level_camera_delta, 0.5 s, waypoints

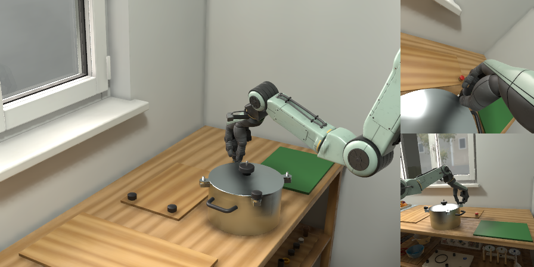R 133 724 1637, 0 100 0, -33 0 94, 21, tips 20 36 149, 31 76 149, 8 77 149, -13 52 68. Base. Camera 1662, 1 37 93, 100 -2 0

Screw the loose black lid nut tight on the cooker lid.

R501500501499581500486t501509497i499496499m500497498r500500500 B500500500
